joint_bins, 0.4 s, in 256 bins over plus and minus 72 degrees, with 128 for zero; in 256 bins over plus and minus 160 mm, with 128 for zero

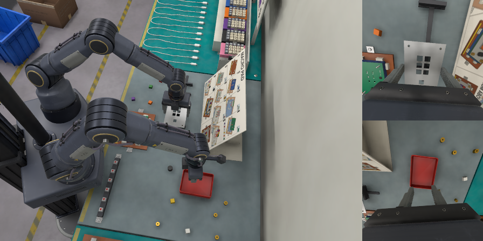R joints -2 32 -24 95 -9 48 8, 473 -343 927, 0 0 -100, -35 -94 0, 46. L joints -38 64 -22 75 3 52 84, 526 -30 875, 0 0 -100, 86 -51 1, 95. Torso joints 538. Base. Camera 269 -674 1912, 21 49 -85, 93 -37 2

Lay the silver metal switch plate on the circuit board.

128 128 128 128 128 128 128 107 116 113 128 161 126 113 137 196 128 128 128 128
